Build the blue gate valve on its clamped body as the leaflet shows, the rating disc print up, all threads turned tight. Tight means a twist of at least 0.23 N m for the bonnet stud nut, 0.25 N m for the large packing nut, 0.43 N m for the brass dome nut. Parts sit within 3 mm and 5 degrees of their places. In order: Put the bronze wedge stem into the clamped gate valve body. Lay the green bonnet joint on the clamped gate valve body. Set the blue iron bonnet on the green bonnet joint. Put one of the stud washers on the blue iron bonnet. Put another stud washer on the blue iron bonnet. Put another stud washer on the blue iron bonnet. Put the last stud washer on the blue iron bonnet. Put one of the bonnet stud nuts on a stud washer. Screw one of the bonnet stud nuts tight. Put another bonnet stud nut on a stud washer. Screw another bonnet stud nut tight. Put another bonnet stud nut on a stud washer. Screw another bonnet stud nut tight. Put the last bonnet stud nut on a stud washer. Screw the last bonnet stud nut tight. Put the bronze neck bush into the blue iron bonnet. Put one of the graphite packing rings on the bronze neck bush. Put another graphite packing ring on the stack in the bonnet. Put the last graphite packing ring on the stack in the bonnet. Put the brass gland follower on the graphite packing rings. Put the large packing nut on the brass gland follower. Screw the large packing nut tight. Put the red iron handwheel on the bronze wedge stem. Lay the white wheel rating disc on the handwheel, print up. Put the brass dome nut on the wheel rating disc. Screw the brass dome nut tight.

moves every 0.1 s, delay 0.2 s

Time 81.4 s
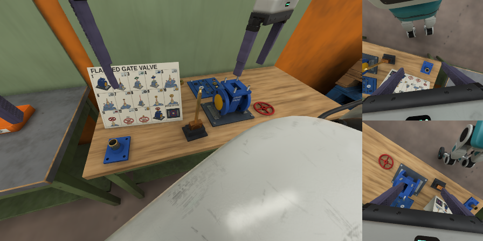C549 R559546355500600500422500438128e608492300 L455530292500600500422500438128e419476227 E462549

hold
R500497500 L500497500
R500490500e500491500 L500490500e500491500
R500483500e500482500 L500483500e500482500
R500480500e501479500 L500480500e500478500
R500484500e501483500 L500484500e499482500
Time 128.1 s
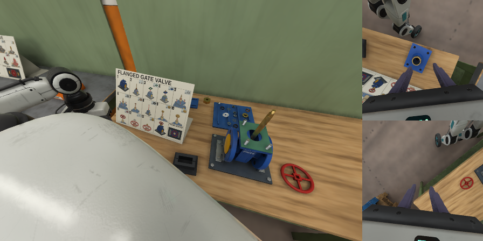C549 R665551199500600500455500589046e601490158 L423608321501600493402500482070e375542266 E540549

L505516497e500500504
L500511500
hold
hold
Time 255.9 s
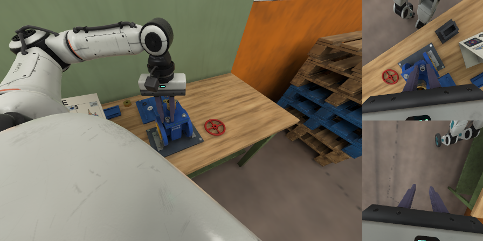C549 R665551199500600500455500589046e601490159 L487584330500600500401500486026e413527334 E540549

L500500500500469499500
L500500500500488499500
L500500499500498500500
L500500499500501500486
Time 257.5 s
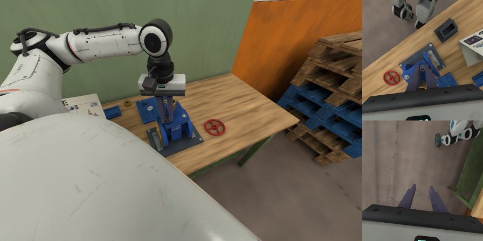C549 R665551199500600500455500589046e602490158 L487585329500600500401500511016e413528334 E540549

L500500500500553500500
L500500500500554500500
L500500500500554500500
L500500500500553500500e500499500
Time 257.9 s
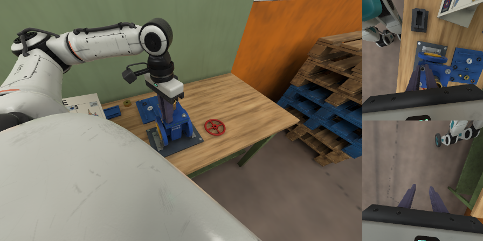C549 R665551199500600500455500589046e602490159 L487584330500600500439500579016e413528334 E540549

L500500500500553500500
L500500500500554500500
L500500500500554500500
L500500500500553500500
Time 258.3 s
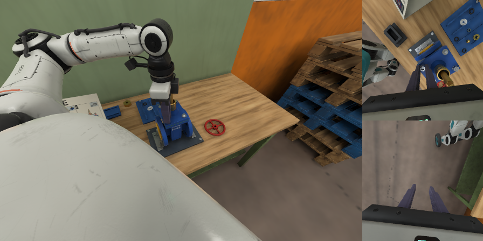C549 R665551199500600500455500589046e602490159 L487585330500600500515500599016e413529334 E540549

L500500500500553500500e501499500
L500500500500554500500
L500500500500554500500
L500500500500553500500
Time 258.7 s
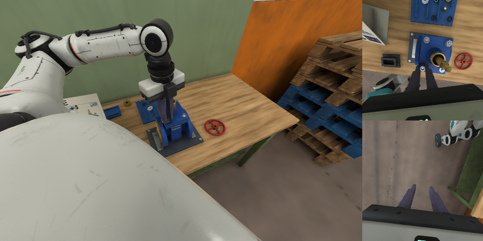C549 R665551199500600500455500589046e602490158 L487585330500600500582500558016e414529334 E540549

L500500500500553500500
L500500500500554500500e498497499
L500500500500554500500
L500500500500553500500
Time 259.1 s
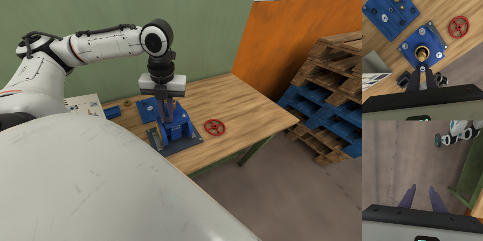C549 R665551199500600500455500589046e601490158 L487585330500600500598500481016e414530334 E540549

L500500500500553500500
L500500500500550500510
L500500500500532500500
hold
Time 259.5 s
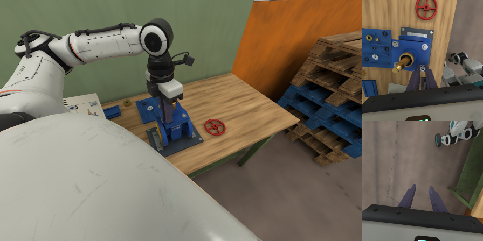C549 R665550199500600500455500589046e601490159 L488584330500600500554500416016e414529334 E540549

hold
hold
hold
hold
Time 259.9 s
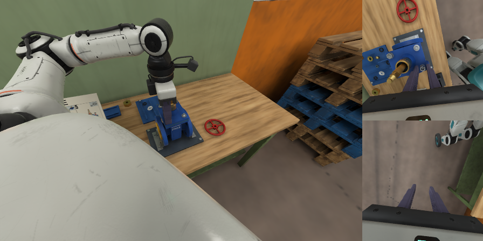C549 R665551199500600500455500589046e601490159 L488584330500600500529500404026e414530334 E540549

hold
L500500500500478500500
L500500500500455500500
L500500500500447500500e500498500
L500500500500447500500
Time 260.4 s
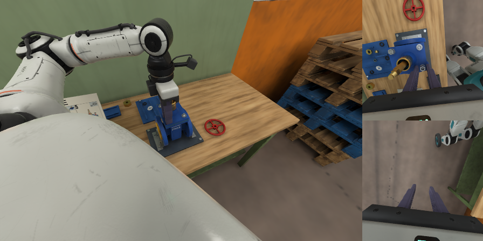C549 R665551199500600500455500589046e601490159 L487584330500600500550500413026e414530334 E540549

L500500500500447500500
L500501500500446500500
L500500500500446500500e499496499
L500500500500447500500
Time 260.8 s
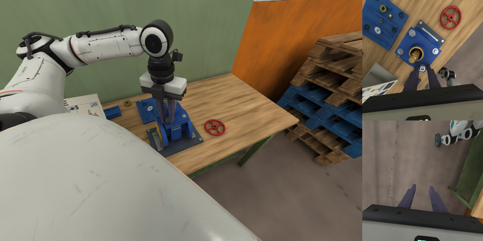C549 R665551199500600500455500589046e602490158 L488585330500600500597500475026e414530334 E540549

L500499500500447500500
L499500500500446500500
L500500500500446500500
L500500500500447500500
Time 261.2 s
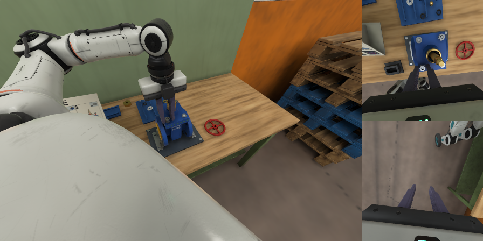C549 R665551199500600500455500589046e601490159 L488585330500600500585500553026e413529334 E540549

L500500500500447500500
L500500500500446500500e500495499
L500500500500446500500
L500500500500447500500
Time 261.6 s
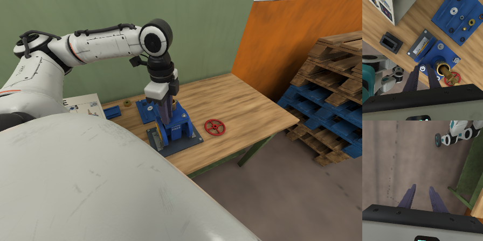C549 R665551199500600500455500589046e602490158 L487585330500600500521500598026e413529334 E540549

L500500500500447500500
L500500500500446500500
L500500500500446500500
L500500500500447500500
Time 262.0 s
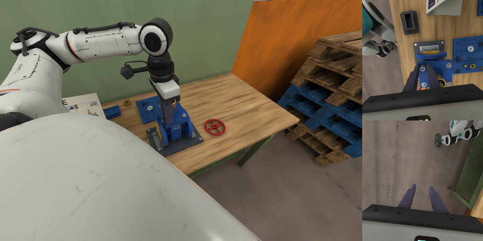C549 R665550199500600500455500589046e601490159 L487584330500600501444500583026e413528334 E540549

L500500500500447500500e501497500
L500500500500447500500
L500500500500446499500
L500500500500446499500
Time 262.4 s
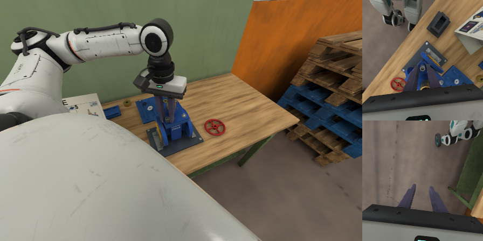C549 R665551199500600500455500589046e601490159 L487585330499600500401499517026e413528334 E540549

L500500500500447500500
L500500500500450500500e501498500
L500500500500469500500
L500500500500489500500
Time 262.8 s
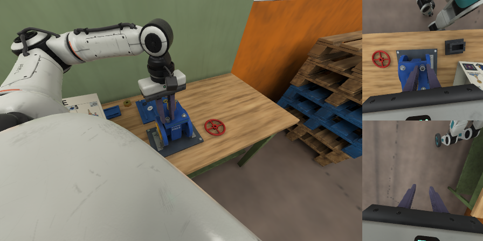C549 R665551199500600500455500589046e602490159 L487585330500600500419500441026e413528334 E540549

hold
L500500500500500500486
hold
hold
hold
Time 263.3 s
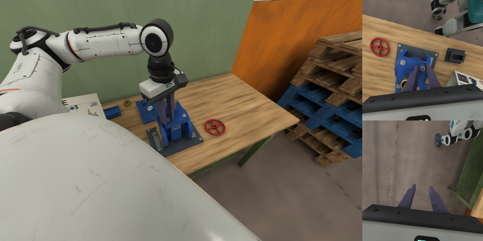C549 R665551199500600500455500589046e601490159 L487585330499600500432500427026e413527334 E540549

hold
hold
L500500500500504500495
L500500500500523500500
L500500500500542500500
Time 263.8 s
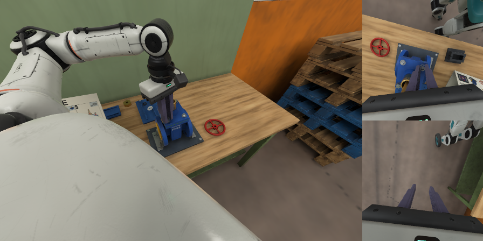C549 R665551199500600500455500589046e601490159 L487585330500600500432500427016e413527334 E540549

L500500500500551500500
L500500500499553500500e499497499
L500500500499554500500
L500500500500554500500
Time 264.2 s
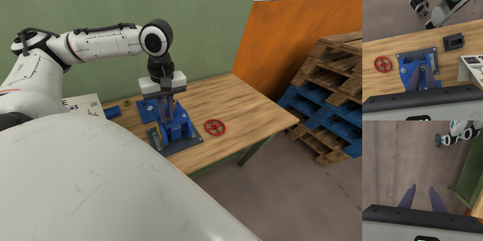C549 R665551199500600500455500589046e601490159 L487585330500600501404500471016e413528334 E540549

L500500500500554500500
L500500500500554500500
L500500500500553500500
L500500500500553500500
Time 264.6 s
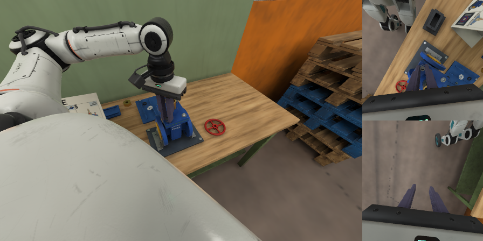C549 R665550199500600500455500589046e601489159 L487584330500600500413500550016e413527334 E540549

L500500500500554500500e500499500
L500500500500554500500
L500500500500553500500
L500500500500553500500
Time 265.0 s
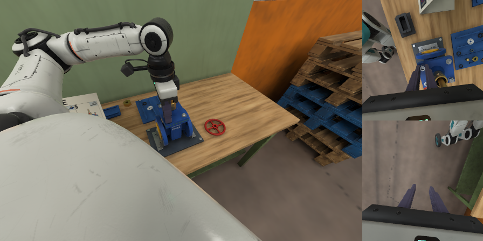C549 R665550199500600500455500589046e601490159 L488585330500600500476500597016e413528334 E540549

L500500500500554500500
L500500500500554500500e501499500
L500500500500553500500
L500500500500553500500
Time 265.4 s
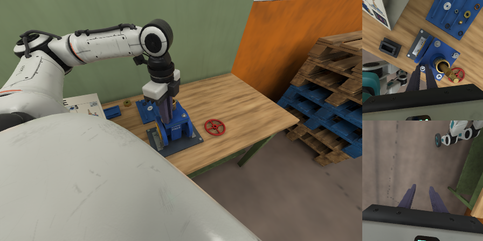C549 R665551199500600500455500589046e602490159 L488585330500600500553500585016e413529334 E540549

L500500500500554500500
L500500500500554500500
L500500500500554500500e500497499
L500500500500553500500
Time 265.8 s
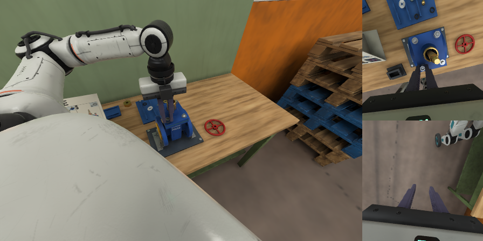C549 R665551199500600500455500589046e602490158 L488585329500600500598500521016e413530334 E540549

L500500500500553500500
L500500500500554500500
L500500500500554500500
L500500500500550500510
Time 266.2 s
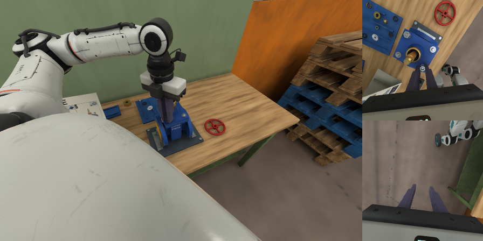C549 R665550199500600500455500589046e601489159 L487584329500600500583500444016e413529334 E540549

L500500500500531500500
L500500500500511500500
hold
hold
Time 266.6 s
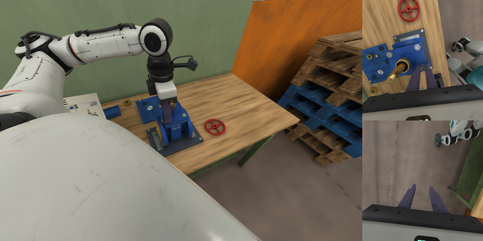C549 R665550199500600500455500589046e601490159 L487584330500600500530500405016e413530334 E540549

hold
hold
hold
L500500500500478500500
L500500500500455500500e501497500
